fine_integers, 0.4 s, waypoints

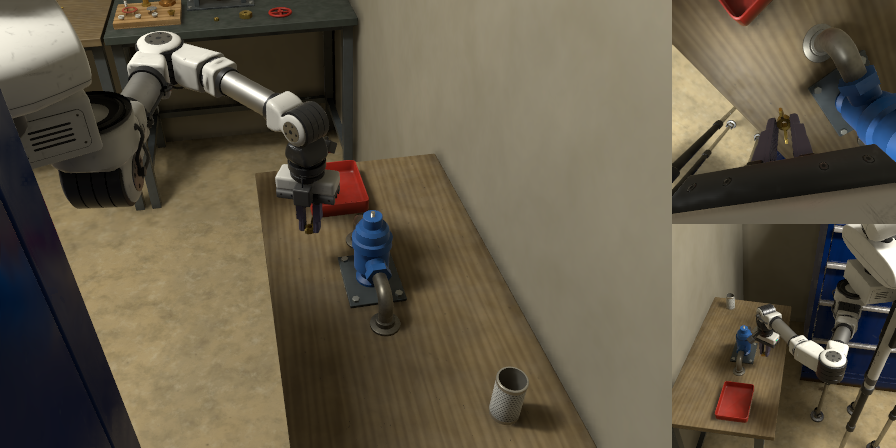R 577 -34 898, 0 0 -100, 71 -71 0, 18. Base. Camera 146 -868 1662, 39 67 -63, 86 -52 -1
57683,-3448,89811,-28985,-12046,49,1791,0,0,0

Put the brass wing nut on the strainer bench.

57166,-2790,82709,-28998,-12046,35,47,-14,6,2
